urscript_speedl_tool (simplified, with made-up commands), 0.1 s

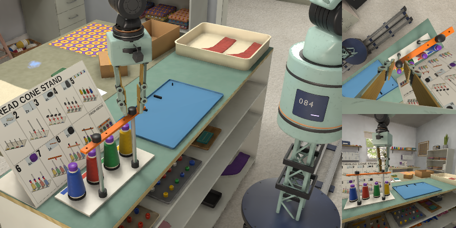R -118 674 1092, 0 100 0, -96 0 -29, 37. Base. Camera 931, 0 54 84, 100 -1 0

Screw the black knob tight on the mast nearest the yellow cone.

speedl(in_tool([0.000, 0.000, 0.000, 0.00, 0.00, -1.63]), a=5)
rq_move(202)
set_base([0.000, 0.000, 0.00])
